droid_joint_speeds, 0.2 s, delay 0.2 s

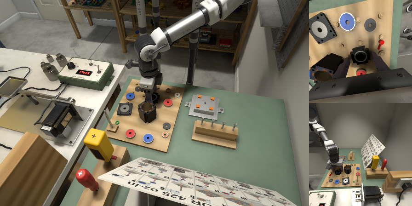R joints -68 100 105 123 89 73 34, 635 65 40, 0 1 -100, -100 -4 0, 66. Torso joints 637. Base. Camera 1103 255 612, -58 -23 -78, -29 96 -7

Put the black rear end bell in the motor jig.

[0.00, 0.00, 0.00, 0.00, 0.00, 0.00, 0.00, 0.76, 0.000, 0.000, 0.000, 0.00]
